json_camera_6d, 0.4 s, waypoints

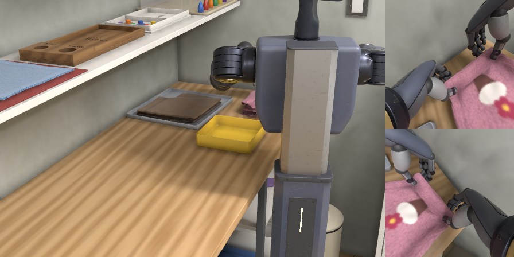R 437 -170 2287, -19 96 23, -11 -25 96, 22, tips 16 29 125, 21 66 126, 4 67 127, -14 67 122, -30 68 111. L 311 -184 2322, 13 94 31, -49 33 -81, 21, tips 16 -29 124, 21 -66 126, 4 -65 126, -14 -66 124, -30 -69 111. Base. Camera 798, -2 -92 -39
{"right": {"position": [0.437, -0.170, 2.287], "rotation": [-0.976, -0.158, -0.151, -0.109, -0.251, 0.962], "gripper": 0.022, "thumb": [0.016, 0.029, 0.125], "index": [0.021, 0.066, 0.126], "middle": [0.004, 0.067, 0.127], "ring": [-0.014, 0.067, 0.122], "little": [-0.030, 0.068, 0.111]}, "left": {"position": [0.311, -0.184, 2.322], "rotation": [0.861, 0.043, -0.507, -0.491, 0.331, -0.806], "gripper": 0.021, "thumb": [0.016, -0.029, 0.124], "index": [0.021, -0.066, 0.126], "middle": [0.004, -0.065, 0.126], "ring": [-0.014, -0.066, 0.124], "little": [-0.030, -0.069, 0.111]}, "base": [0.000, 0.000, 0.000]}

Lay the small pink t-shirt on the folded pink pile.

{"right": {"position": [0.437, -0.172, 2.294], "rotation": [-0.976, -0.157, -0.151, -0.109, -0.252, 0.962], "gripper": 0.052, "thumb": [0.014, 0.011, 0.124], "index": [0.021, 0.077, 0.125], "middle": [0.004, 0.076, 0.125], "ring": [-0.012, 0.077, 0.121], "little": [-0.027, 0.079, 0.109]}, "left": {"position": [0.314, -0.186, 2.326], "rotation": [0.861, 0.043, -0.508, -0.492, 0.331, -0.805], "gripper": 0.051, "thumb": [0.015, -0.011, 0.124], "index": [0.021, -0.077, 0.125], "middle": [0.004, -0.076, 0.125], "ring": [-0.013, -0.077, 0.121], "little": [-0.028, -0.078, 0.109]}, "base": [0.000, 0.000, 0.000]}
